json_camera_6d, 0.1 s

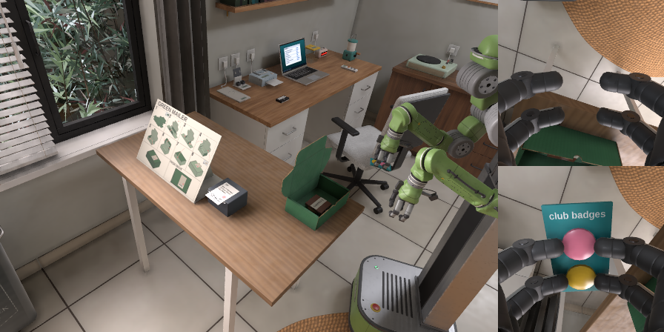R 574 -9 1461, -16 77 61, -32 55 -77, 24, tips 19 -21 130, 18 19 130, -18 19 130, -18 -20 130. L 541 173 1230, -20 76 62, -34 54 -77, 30, tips 19 23 131, 18 -23 131, -18 -23 131, -18 23 131. Base. Camera 953, 7 -80 -60
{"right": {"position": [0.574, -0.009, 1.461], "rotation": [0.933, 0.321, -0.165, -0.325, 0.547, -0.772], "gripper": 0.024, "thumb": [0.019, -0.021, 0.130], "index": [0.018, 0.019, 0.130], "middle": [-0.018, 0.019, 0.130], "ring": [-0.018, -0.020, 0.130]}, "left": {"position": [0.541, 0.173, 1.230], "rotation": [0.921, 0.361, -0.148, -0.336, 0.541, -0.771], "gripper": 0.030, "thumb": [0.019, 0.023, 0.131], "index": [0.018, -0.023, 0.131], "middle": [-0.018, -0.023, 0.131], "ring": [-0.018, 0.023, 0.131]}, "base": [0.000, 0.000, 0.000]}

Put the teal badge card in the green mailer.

{"right": {"position": [0.573, -0.008, 1.460], "rotation": [0.932, 0.322, -0.168, -0.328, 0.549, -0.769], "gripper": 0.009, "thumb": [0.019, -0.015, 0.127], "index": [0.018, 0.008, 0.125], "middle": [-0.018, 0.007, 0.124], "ring": [-0.018, -0.009, 0.125]}, "left": {"position": [0.539, 0.176, 1.228], "rotation": [0.923, 0.354, -0.148, -0.333, 0.548, -0.768], "gripper": 0.030, "thumb": [0.019, 0.023, 0.131], "index": [0.018, -0.023, 0.131], "middle": [-0.018, -0.023, 0.131], "ring": [-0.018, 0.023, 0.131]}, "base": [-0.002, 0.049, -0.061]}
